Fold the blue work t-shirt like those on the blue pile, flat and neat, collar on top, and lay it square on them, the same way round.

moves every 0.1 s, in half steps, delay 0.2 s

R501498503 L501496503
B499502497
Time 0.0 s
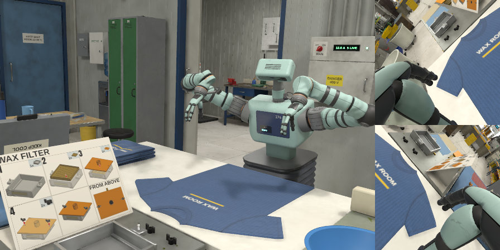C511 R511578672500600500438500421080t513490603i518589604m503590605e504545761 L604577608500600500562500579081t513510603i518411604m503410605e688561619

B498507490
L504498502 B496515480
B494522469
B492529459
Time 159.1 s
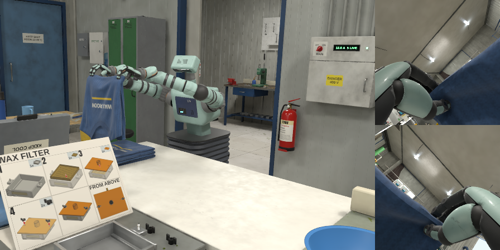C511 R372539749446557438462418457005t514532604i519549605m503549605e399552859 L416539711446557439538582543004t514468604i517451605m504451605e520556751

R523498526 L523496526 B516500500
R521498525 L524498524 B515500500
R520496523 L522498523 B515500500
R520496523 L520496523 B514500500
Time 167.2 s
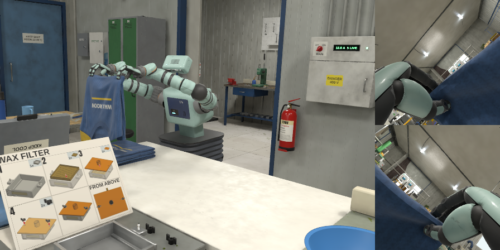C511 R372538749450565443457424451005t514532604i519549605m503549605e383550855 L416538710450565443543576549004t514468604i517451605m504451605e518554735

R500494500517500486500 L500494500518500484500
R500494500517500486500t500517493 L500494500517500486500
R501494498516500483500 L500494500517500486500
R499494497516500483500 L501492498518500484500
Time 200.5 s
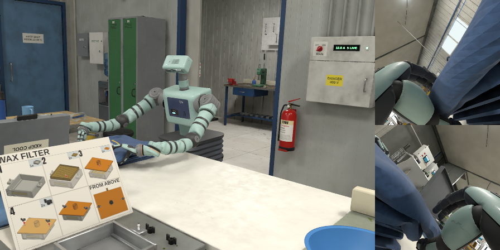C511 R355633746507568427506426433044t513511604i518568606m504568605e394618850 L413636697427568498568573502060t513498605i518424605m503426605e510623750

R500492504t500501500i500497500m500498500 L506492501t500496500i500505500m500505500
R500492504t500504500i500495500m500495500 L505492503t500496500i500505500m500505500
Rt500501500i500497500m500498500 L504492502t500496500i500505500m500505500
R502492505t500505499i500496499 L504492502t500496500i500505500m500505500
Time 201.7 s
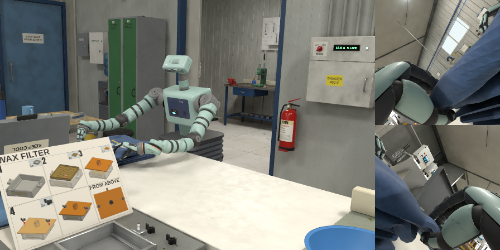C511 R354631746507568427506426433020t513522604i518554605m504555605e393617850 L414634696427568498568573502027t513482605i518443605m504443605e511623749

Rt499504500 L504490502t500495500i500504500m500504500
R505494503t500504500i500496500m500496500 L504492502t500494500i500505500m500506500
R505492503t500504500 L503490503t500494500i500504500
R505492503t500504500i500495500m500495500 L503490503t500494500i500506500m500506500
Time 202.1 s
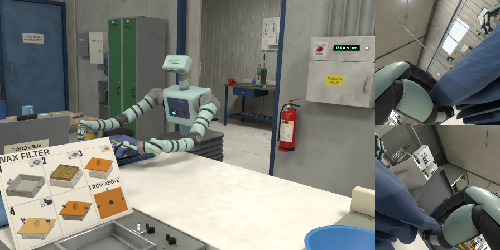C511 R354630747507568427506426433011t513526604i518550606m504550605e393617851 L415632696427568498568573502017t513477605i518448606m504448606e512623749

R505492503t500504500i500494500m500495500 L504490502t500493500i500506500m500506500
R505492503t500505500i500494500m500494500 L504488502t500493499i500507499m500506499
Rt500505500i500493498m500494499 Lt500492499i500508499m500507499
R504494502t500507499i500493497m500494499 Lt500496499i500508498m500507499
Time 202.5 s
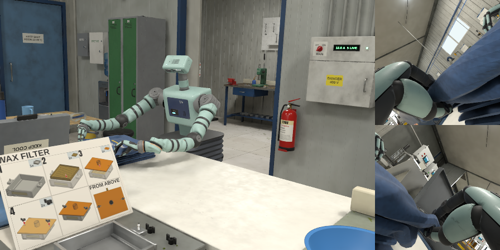C511 R355629747507568427506426433003t513529605i518546606m504545606e393618851 L415631696427568498568573502007t513473606i518452606m504454606e512623749

R504496502m500497498 L501496503i499505499m500508499
Rt501516495i499491497m500495497 Lt501486496i499508497m500505497
Rt502524491i498487494m500492496 Lt501477493i498512495m501506495
Rt503526490i498486494m500491496 Lt502472490i498515494m501508495
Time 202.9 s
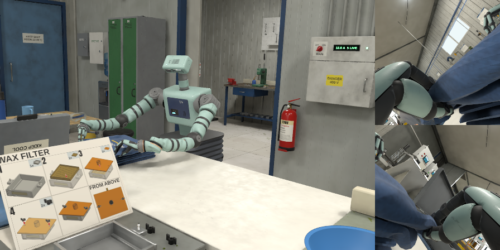C511 R355629746507568427506426433002t512528606i518541605m504543606e393618851 L415631696427568498568573502006t513475606i518455606m503458607e512623748

Lm501509495
Ri498485493 Li498516493
hold
Lt502473490m501511495
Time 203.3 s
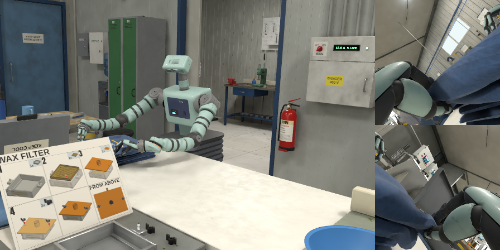C511 R355629746507568427506426433001t512528606i518542605m502542606e393618851 L415631696427568498568573502004t513473606i518456606m503456607e512623748

Li498516493
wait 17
Lt502475490i498515493m499510494
Rt502518494i499492496m502497497 Lt501482494i499509496m499505496
Rt501506497i500505500m501504498 Lt500493497i498499499m499498498
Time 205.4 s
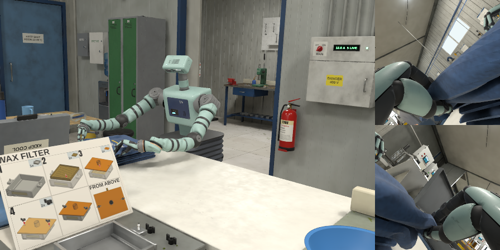C511 R355629746507568427506426433001t512528606i518542605m502542606e393618851 L415631696427568498568573502004t513472606i518456606m505456607e512623748

Rt501500499i500511501m501508499 Lt499499498i497494499m499494498
Rt501498499i499508500m501507500 Lt500500499i499494499
Ri499506499m501506500
Ri500501499m501502500 Lt500500499i499497499
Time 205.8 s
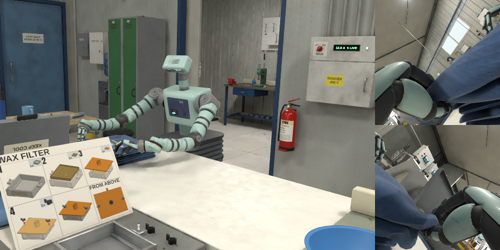C511 R355629746507568427506426433006t512530605i518549606m503548605e393618851 L415631696427568498568573502009t513472605i518451606m504451606e512623748

Ri500499500 Li500499500
Rt500496500i500503500m500503500 Lt500504499i500497500m500497500
Ri500503500 Lt500505500
hold
Lt500501500
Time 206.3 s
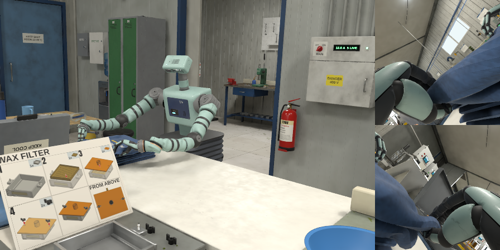C511 R355629746507568427506426433012t513527604i518552605m504552605e393618851 L415631696427568498568573502013t513473604i518447605m503448605e512623748

Rt500496500i500504500m500504500 Lt500504500i500496500m500495500
R505494504t500496500i500504500 L504496502
R506494505 L506496501
R506494505t500498500 L509494500m500499500
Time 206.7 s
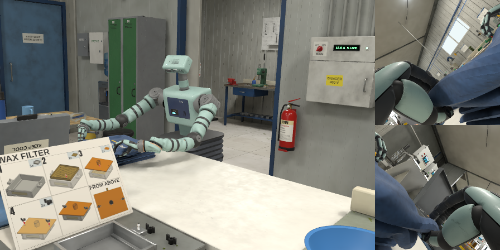C511 R355629746507568427506426433021t513523604i518556605m504557605e393618851 L415631696427568498568573502022t513478604i518443605m503443605e512623748

R508494506 L510494498
R510494507 L512494499
R512494508 L512494499
R509492509 L510494498
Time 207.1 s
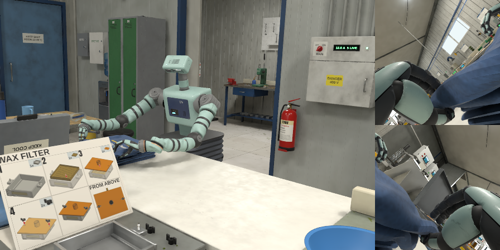C511 R356629747507568427506427432025t513520604i518558605m504558605e393619853 L416630695427568498568573502026t512480604i518441605m503441605e513623748

R507494508 L510494498
R506494505 L509494500
R505494504
hold
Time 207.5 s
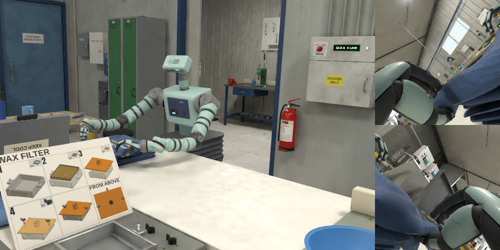C511 R358628748507568427506427432025t513520604i518558605m504558605e392620855 L418630694427568498568573502026t512480604i518441605m503441605e514623748

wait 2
R504496502t500501500i500499500m500499500 L504494502
Rt500502500
Rt501508498i500495499m500498499 L504492500
Rt500504500i500496500m500496500 L504490500
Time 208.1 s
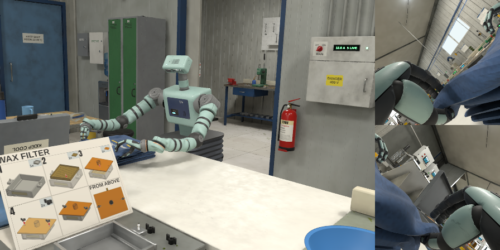C511 R358628748507568427506426433025t513520604i518558605m504558605e392621856 L419630694427568498568573502026t512480604i518441605m503441605e515623748

Rt500503500i500496500 L504490500
R504496502i500497501m500496501 L504490502
Rt500502500i500496500m500496500 L504490502
Rt500503500i500495500m500495500 L504490500
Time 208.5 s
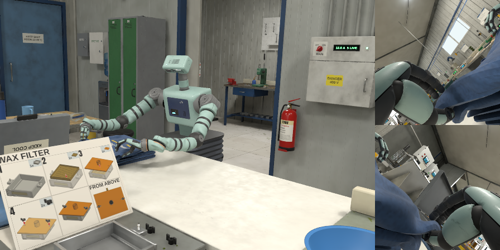C511 R358628748507568427506426433016t513525604i518553605m504554605e392621856 L419628694427568498568573502026t512480604i518441605m503441605e515622747

Ri500494500m500495500 L504490500
R504496502t500503500i500495500m500495500 L504490502
Rt500503501i500494500m500495500 L504490502
Rt500503501i500494500m500495500 L504492502
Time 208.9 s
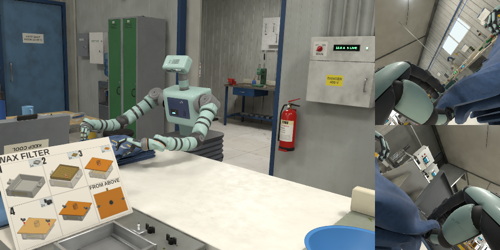C511 R358628748507568427506426433008t513528604i518548606m504549605e393621856 L420627693427568498568573502026t512480604i518441605m503441605e516622747

Rt500504500i500494499m500495500
Rt500507500i500493498m500494500
Rt500506499m500494499
Rt500510497i499493497m500497498
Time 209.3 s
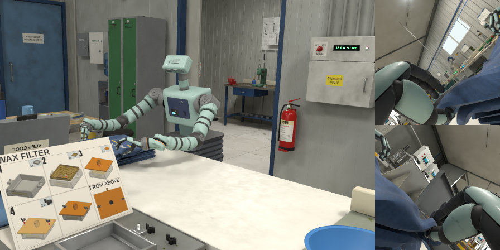C511 R358628748507568427506426433002t513528605i518543606m504544606e393621856 L420626693427568498568573502026t512480604i518441605m503441605e516622746

Rt501518494i498488495m500494496
Rt502525490i497484492m501492495
Rt502525490i497483492
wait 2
L502498505t500498500i500501500m500501500
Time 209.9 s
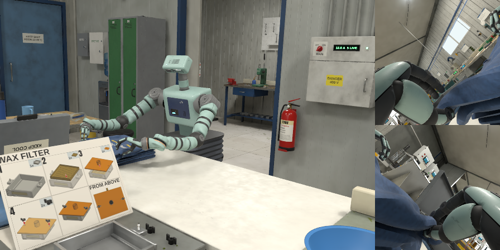C511 R358628748507568427506426433001t513529606i519542606m505543606e393621856 L420626693427568498568573502026t512480604i518441605m503441605e516622746

L500500509t500497500
L500502509t500499500m500502500
L502502510t500499500m500501500
L502502510t501493499i500505499m500503499
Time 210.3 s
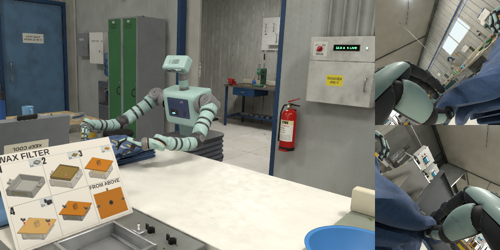C511 R358628748507568427506426433001t513529606i519542606m505543606e393621856 L420627694427568498568573502024t513479604i518442605m503442605e516622747

L500500509t500497500i500504500m500505500
L501500507t500497500
L503500508t500499501i500503501m500504501
L503500508t500498500i500504500m500504500
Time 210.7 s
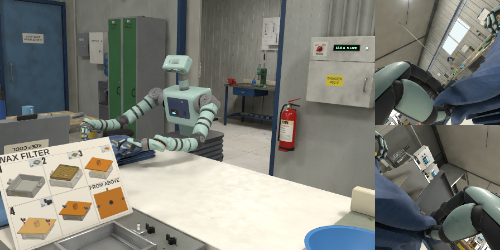C511 R358628748507568427506426433001t513529606i519542606m505543606e393621856 L420628695427568498568573502016t513475604i518446605m503446605e517624748

Lt500497500i500505500m500505500
L502498505t500496500i500504500
L501498507i500505500m500505500
L501496507t500496500i500505500m500506500
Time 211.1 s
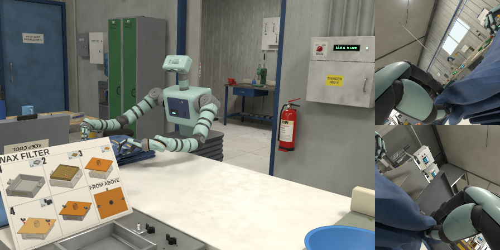C511 R358628748507568427506426433001t513529606i519542606m505543606e393621856 L420629696427568498568573502008t513472604i518451605m503452606e517625748

Lt500496500i500506500m500506500
Lt500495500i500506499m500506499
Lt500494500i500508498m500507499
L501494503t500495498i500505498m500504498
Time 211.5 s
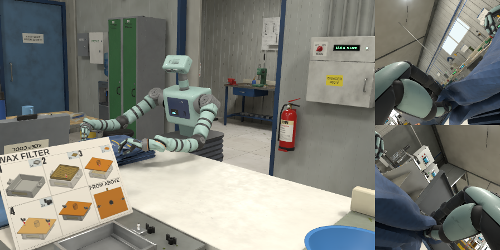C511 R358628748507568427506426433001t513529606i519542606m505543606e393621856 L420629697427568498568573502003t513471605i518455606m503456606e518625748

Lt501486495i499510496m501506496
Lt502478492i498514494m501509495
Lt502476491i497516493m501510495
Li498516493
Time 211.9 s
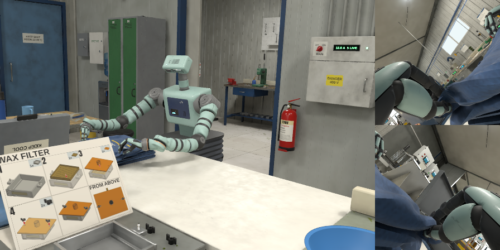C511 R358628748507568427506426433001t513529606i519542606m505543606e393621856 L420629697427568498568573502001t513471605i519457606m503458606e518625748

hold
hold
R504492502502500501500 L501492503
R504488502 L501488503501500498500
R505482504502500501500 L500482504
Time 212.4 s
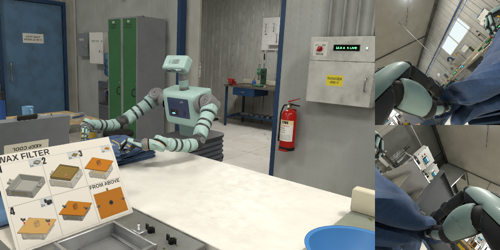C511 R358628748507568427506426433001t513529606i519542606m505543606e393621856 L420629697427568498568573502000t513470605i518457606m501459606e518625748

R506478505504500502500 L500476504500500496500
R507474508506498501500 L502472505
R510470507506498501500 L501470507501500494500
R510466507506500501500 L501466507501500494500
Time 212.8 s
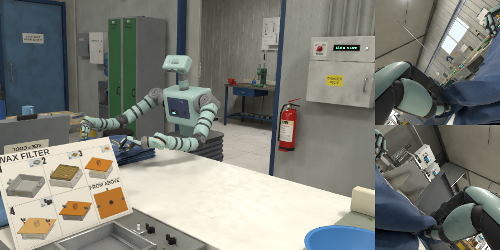C511 R359625748507569428507428431001t513529606i519542606m505543606e391620857 L419626697428570498570572502000t513470605i518457606m501459606e518624747

R511466509506500501500e480476511 L503464508501500494500
R510466511505500503500 L505464509500500496500
R510466511505500503500 L507466510497500497500
R512466512503498503500 L508466510497500497500
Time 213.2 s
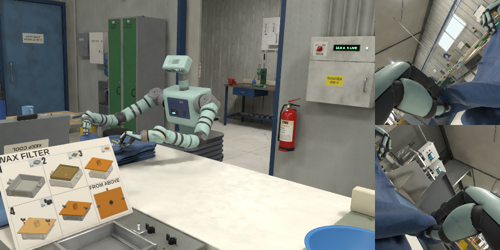C511 R361618750507573432507432427001t513529606i519542606m505543606e386614861 L420619699432573498573568502000t513470605i518457606m501459606e520620744

R514466513 L510466511496500498500
R513468515500500504500 L513468515496500500500
R513468515 L514468517496500500500
R515468516498500504500 L514470517
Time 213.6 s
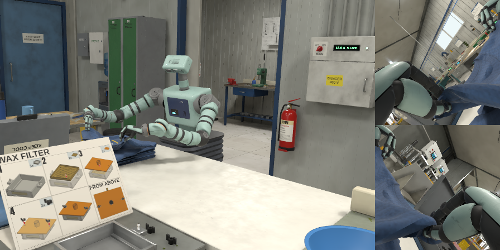C511 R363613752506575434509434426001t513529606i519542606m505543606e384612863 L421613700433574497574567501000t513470605i518457606m501459606e523618742

R515470516498500504500 L514470517496500498500
R517474516500500504500 L516472518496500500500
R516474518500500504500 L516474518496500500500
R518476519500500504500 L518476519496500500500
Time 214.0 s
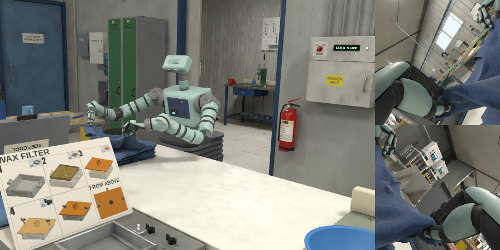C511 R366606755502575434511434426001t513529606i519542606m505543606e381609869 L424606704434575494575566499000t513470605i518457606m501459606e528617741

R517478521 L517478521
R519480522498500504500 L519478522497500501500
R520480523 L519478522496500500500
R520480523498498504500 L519482522496500500500
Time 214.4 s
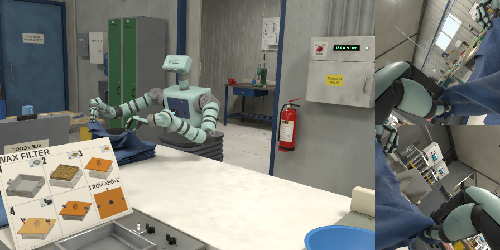C511 R369601759500575434513434426001t513529606i519542606m505543606e379608873 L428602708434574492575566498000t513470605i518457606m501459606e532617740

R519484520500498504500 L519484522
R516486518500500504500 L518486519497500501500
R515488516 L515488516
R512490512 L512492512498500499500
